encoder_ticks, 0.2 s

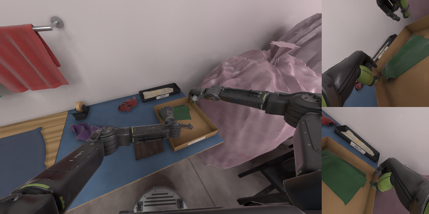R joints 89 45 -113 80 58 -23 43, 647 -247 913, 21 4 -98, 93 31 21, 11, tips 15 29 124, 15 65 125, 7 44 74, -10 40 66, -21 39 59. L joints 56 0 -91 76 -13 -84 84, 567 -65 866, 51 20 -83, -86 7 -51, 13, tips 15 -27 124, 15 -67 125, 7 -44 74, -10 -40 66, -21 -39 60. Torso joints 454. Base. Head -3 46. Camera 105 -7 1424, 69 -3 -72, -5 -100 0
3059,2564,766,2956,2704,1786,2536,11,15,29,124,15,65,125,7,44,74,-10,40,66,-21,39,59,2687,2048,1010,2917,1905,1096,3006,13,15,-27,124,15,-67,125,7,-44,74,-10,-40,66,-21,-39,60,454,0,0,2048,2015,2572

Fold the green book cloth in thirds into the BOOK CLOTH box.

3059,2564,766,2956,2704,1786,2536,10,15,29,124,15,65,125,6,44,75,-10,40,66,-21,39,59,2681,2043,1003,2902,1894,1101,3012,13,15,-27,124,15,-67,125,7,-43,74,-10,-40,67,-21,-39,60,454,0,0,2048,2014,2572
